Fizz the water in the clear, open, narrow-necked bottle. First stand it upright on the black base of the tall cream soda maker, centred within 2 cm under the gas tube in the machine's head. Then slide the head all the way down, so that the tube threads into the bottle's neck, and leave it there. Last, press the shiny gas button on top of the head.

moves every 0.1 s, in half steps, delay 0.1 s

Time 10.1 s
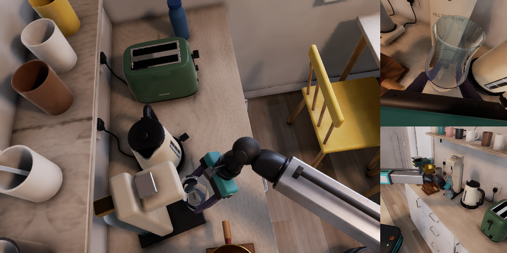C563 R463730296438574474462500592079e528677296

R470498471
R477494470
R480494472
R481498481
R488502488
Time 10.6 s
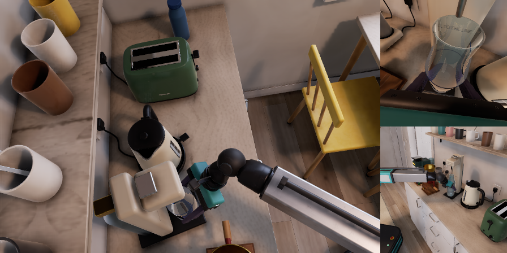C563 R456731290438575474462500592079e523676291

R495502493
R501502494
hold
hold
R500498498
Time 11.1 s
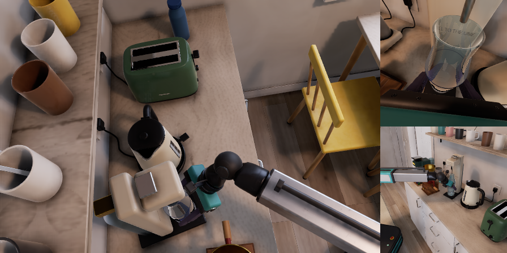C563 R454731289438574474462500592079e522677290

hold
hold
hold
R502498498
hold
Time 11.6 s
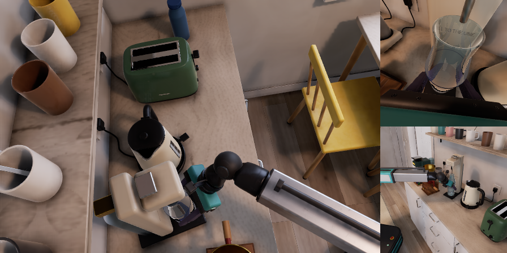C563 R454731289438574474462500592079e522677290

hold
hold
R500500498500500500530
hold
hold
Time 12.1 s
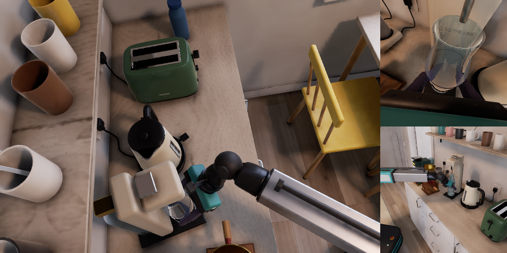C563 R454731289438574474462500592079e522677290

hold
hold
hold
hold
hold
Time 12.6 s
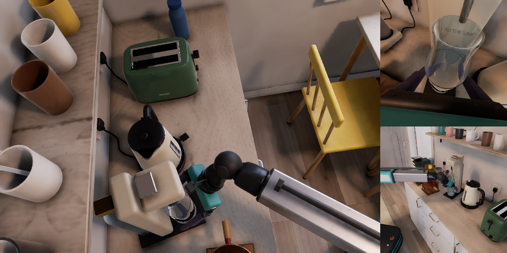C563 R454731289438574474462500592109e522677290

hold
hold
R516494503
R533484510
R552468517
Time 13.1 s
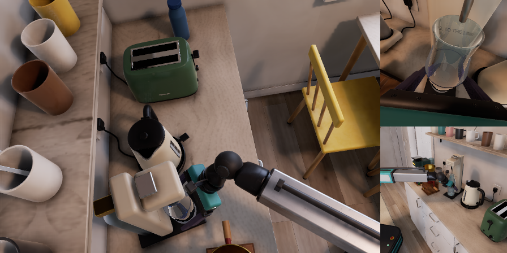C563 R456730290438574474462500592109e525676291

R565458525
R572454528
R573450526500500500493
R563438523
R554426519500500498474
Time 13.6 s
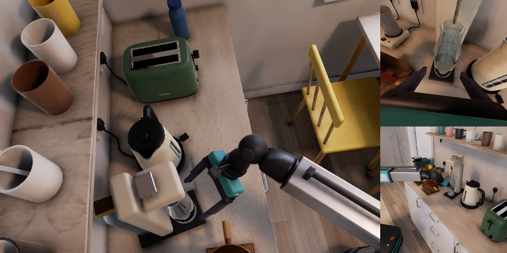C563 R473718297438574474462500592109e542664296

R535410512503502496500
R519398505503502494466
R508392499501500494500
R504390499501500494481
R502390498503502494500
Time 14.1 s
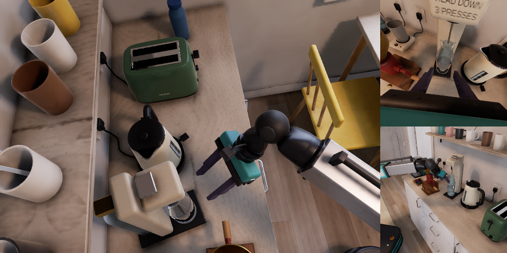C563 R480692299441577476463500593054e544639297

R502390498503502494481
R504390499503502494500
R504390499501502494482
R505390497501502496500
R503394496503500496493
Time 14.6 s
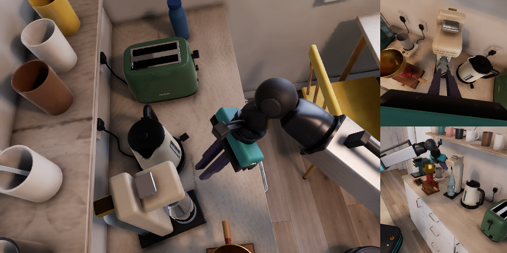C563 R481663300445580479465500594007e542611296

R503416496503500496500
R502444498
R500474498
R500492498500500500500
hold
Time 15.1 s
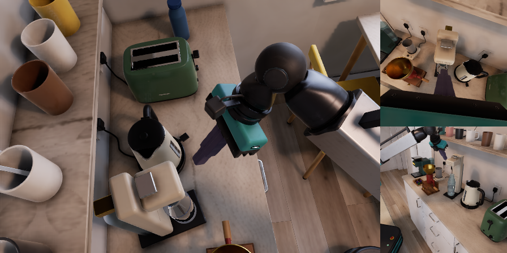C563 R482646300446582480465500594000e541598296

hold
hold
hold
R503500496
hold
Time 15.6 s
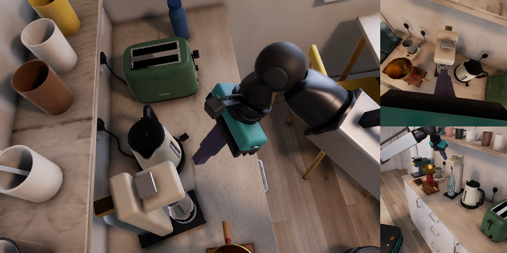C563 R482647300446582480465500594000e541598296

hold
hold
R484498489
R463498480
R444496472
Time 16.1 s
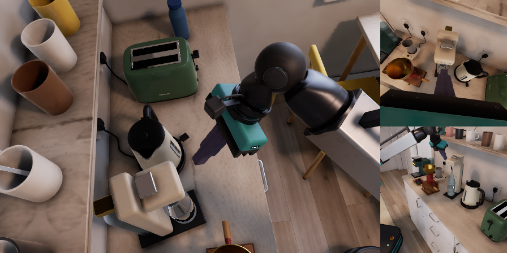C563 R480646299446582480465500594000e538598295

R432496468
R432502468
R442510472
R463518480
R484524489
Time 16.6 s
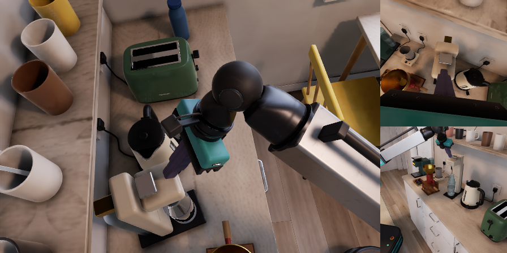C563 R464647293447582480465500594000e525598290

R495526493
R499526496
R501532496
R503540496
R503558496
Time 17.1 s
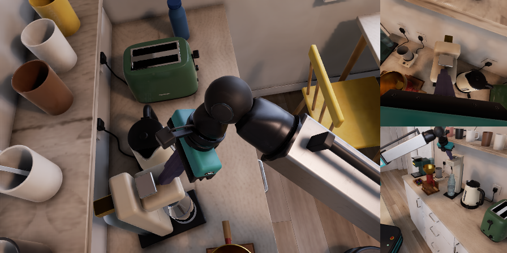C563 R462654292445581480465500594000e523606289

R503566496
R503568496
R502570498
R502564498
R502556498
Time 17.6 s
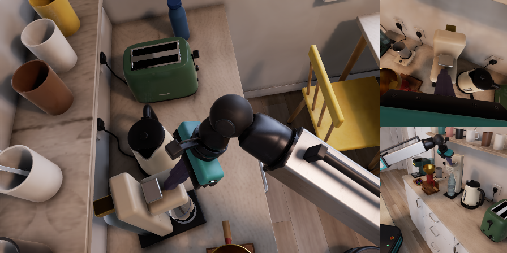C563 R462668292445581480465499594000e524619289

R502546498
R502538498
R502530498
R502524498
hold
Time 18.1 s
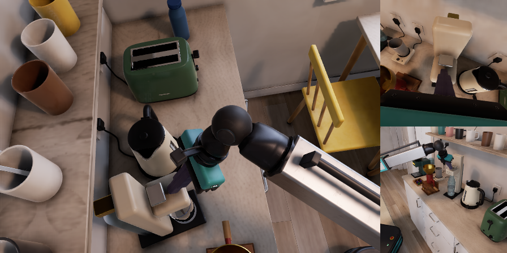C563 R462675292445581480465499594000e523625289

hold
R500506498
R500490498
R496468497
R493456495
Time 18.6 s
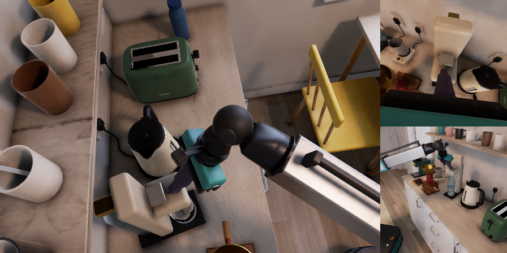C563 R463673292446581480465500594000e521622290

R481460491
R467470488
R456488485
R454506482
R464520486
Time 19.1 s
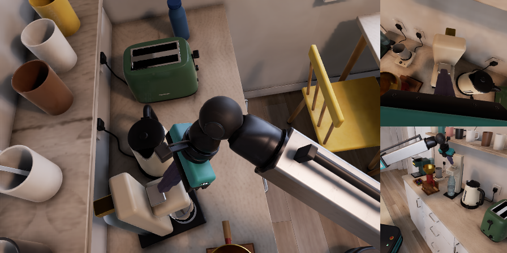C563 R456664289446582480465500594000e511617288

R475526492
R488528496
R499526496
R505522495
R505518495
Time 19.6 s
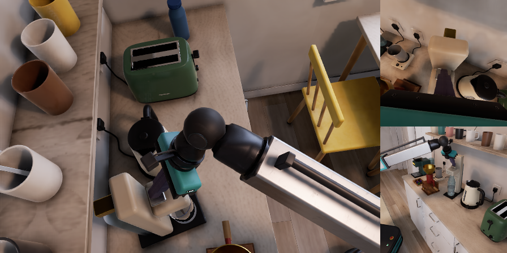C563 R451671288446582480465500594000e509622288

hold
hold
R505496497
R503484496
R501482496
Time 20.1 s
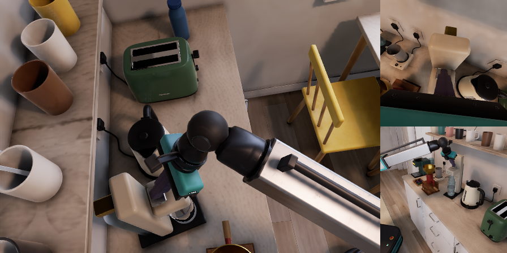C563 R452670288446581480465500594000e509621288

R499490496
R496506497
R498520498
R500524498
R501520496
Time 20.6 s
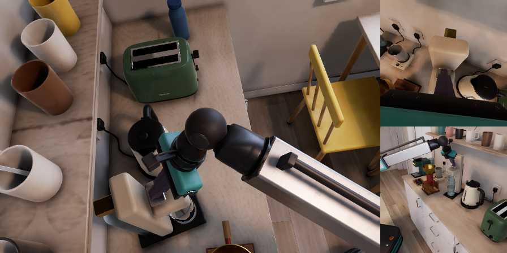C563 R452670288446582480465500594000e508622288

R501514496
R501508496
R501496496
R501484496
R501482496
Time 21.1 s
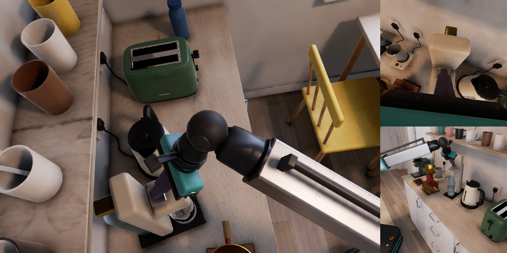C563 R452670288446582480465500594000e508621288

R501488496
R501502496
R501518496
R500524498
R500520498
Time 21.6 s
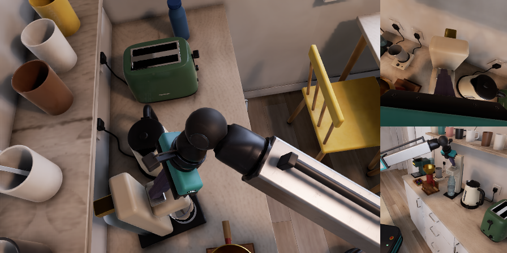C563 R452670288446582480465500594000e508621288

R500516498
R500508498
R500496498
R500482498
R500476498
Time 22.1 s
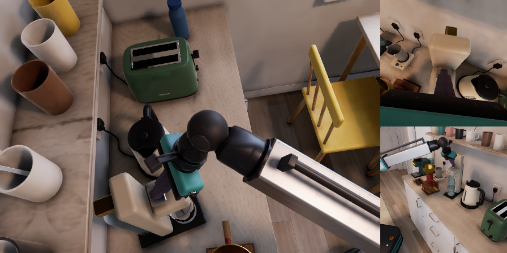C563 R452671288446582480465500594000e509622288

R500476498
R501484496
hold
hold
hold
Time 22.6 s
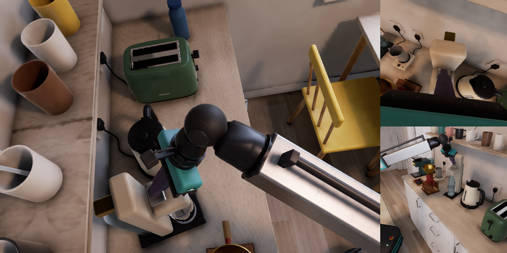C563 R452666288446582480465500594000e508618288

R514494502500500500516
R531488507500500500540
R550480514500500500540
R562474518500500500540
R568472519500500500540
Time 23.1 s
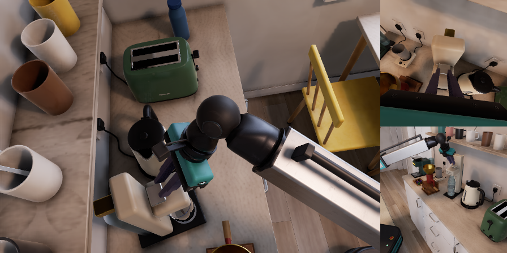C563 R461662292446582480465500594042e517614290

R569474522500500500540
R571472522500500500540
R567472521502500500540
R552480515500500500526
R535486508
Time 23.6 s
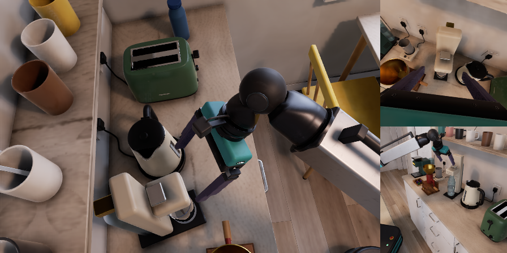C563 R477656297446582480465500594128e531609294

R514496502500500498500
R500502498
hold
hold
hold
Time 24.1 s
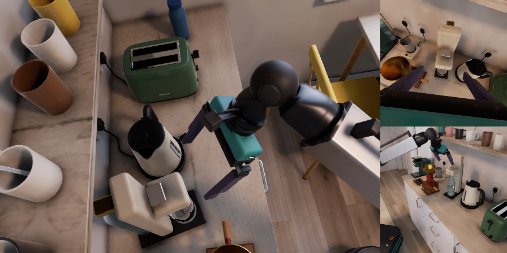C563 R480655299446582480465500594128e534608296

hold
R505498495
R505498495
hold
hold
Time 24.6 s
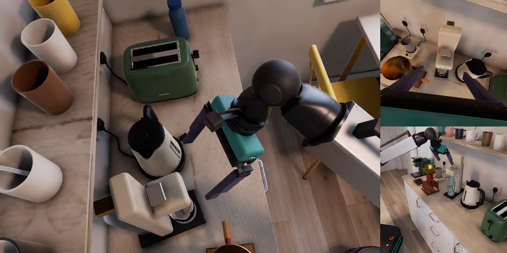C563 R481654298446582480465500594128e535608296

hold
hold
hold
hold
hold
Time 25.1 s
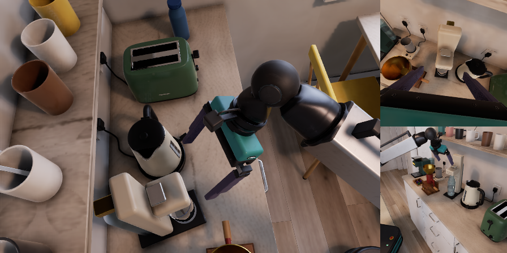C563 R481654298446582480465500594128e534608296

hold
hold
hold
hold
hold
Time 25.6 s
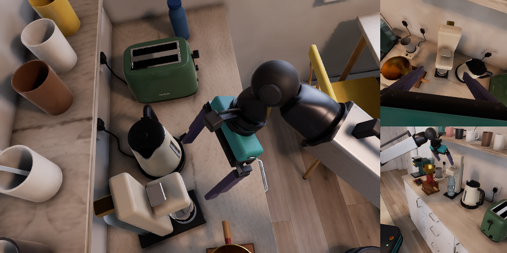C563 R480654298446582480465500594128e534608296

hold
hold
hold
hold
hold
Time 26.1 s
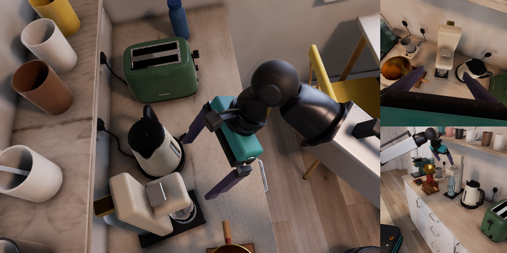C563 R480654298446582480465500594128e534608296

done
